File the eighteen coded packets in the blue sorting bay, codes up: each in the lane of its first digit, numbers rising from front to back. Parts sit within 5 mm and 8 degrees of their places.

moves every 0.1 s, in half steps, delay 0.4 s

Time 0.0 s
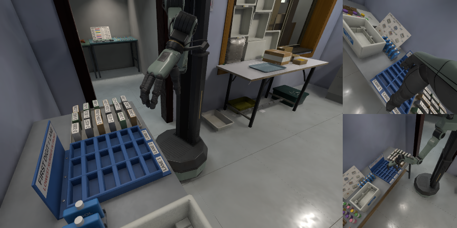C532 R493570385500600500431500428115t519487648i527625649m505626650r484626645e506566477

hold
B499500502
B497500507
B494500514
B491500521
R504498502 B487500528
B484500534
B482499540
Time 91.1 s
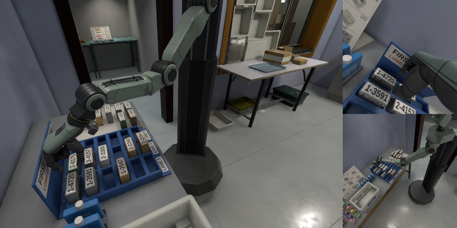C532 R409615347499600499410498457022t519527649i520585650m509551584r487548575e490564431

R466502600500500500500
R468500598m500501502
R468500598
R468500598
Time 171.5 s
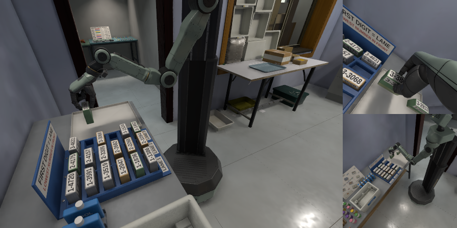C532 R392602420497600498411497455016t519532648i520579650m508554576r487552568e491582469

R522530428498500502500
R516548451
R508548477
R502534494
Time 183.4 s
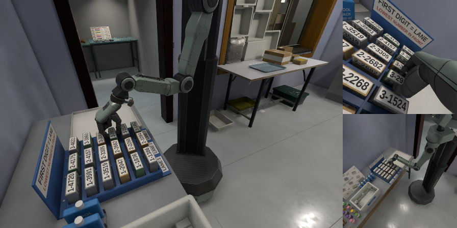C532 R426628404507600502409507458016t519531648i520579650m508554576r487552568e514590470

hold
Rt500499500
Rt500499500i500501500
Rt500497500i500503500
Rt500497500i499503500
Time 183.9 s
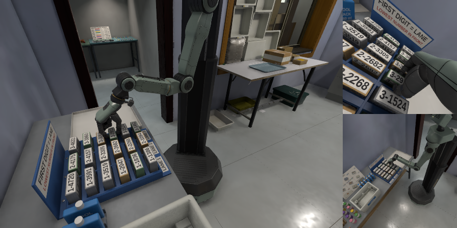C532 R426628404506600502409507458018t520530648i520581650m508554576r487552568e514590470

hold
hold
R500498500
R500486500
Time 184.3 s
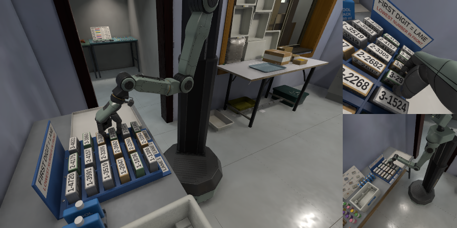C532 R426628404506600502409507458021t519528648i520583650m508554576r487552568e514590470

R500466500
R500440500
R500418500500500502500t500501500m500500501r500499501
R500406500500498506500m500499506r500498505
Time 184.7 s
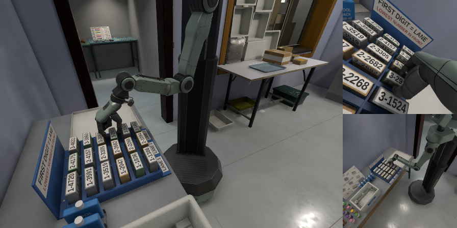C532 R426627404506600502409507458023t519527648i520584650m508554576r487552568e513590470

R502406500497498508500m500499507r500499506
R502414500497498508500m500500507r500499507
R498428498500498506500m500500503r500499506
R494452496500498504500m500500503r500498505
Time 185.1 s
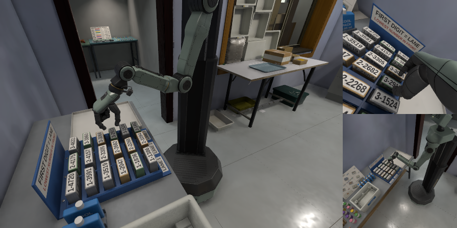C532 R425613404505600501409505458023t519527648i520584650m508554576r487551569e511589468

R492474495m500500503r500499503
R494488498
Rm499500503
R500500500
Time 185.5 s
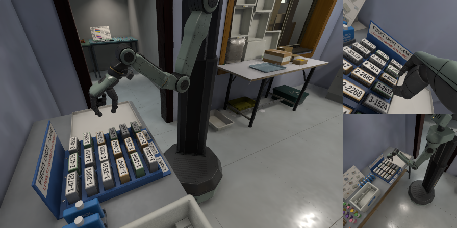C532 R425595404498600500410498456022t519527648i520584650m508553584r487549578e507587465

Rm500500502
Rm500500502
hold
hold
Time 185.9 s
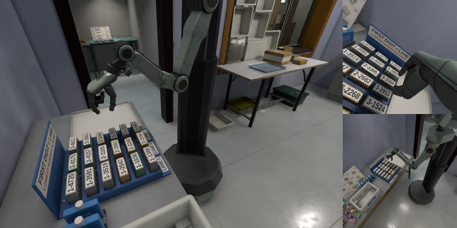C532 R424594403498600500410498456022t519527648i520585650m508552588r487548579e506587464

hold
hold
hold
hold
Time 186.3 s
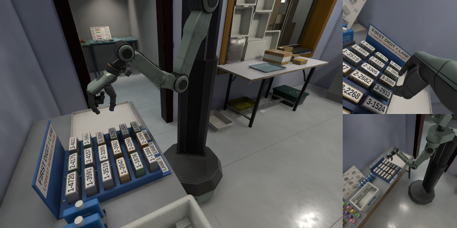C532 R424594403499600500410498456022t519527648i520585650m508552589r487548579e506587464

hold
hold
hold
hold
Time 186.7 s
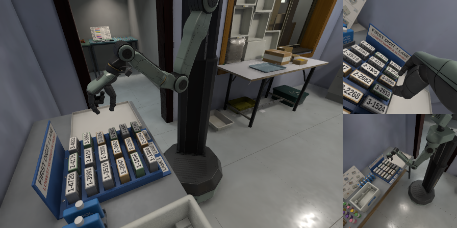C532 R424594403498600500410498456022t519527648i520585650m508552589r487548579e506587464

done
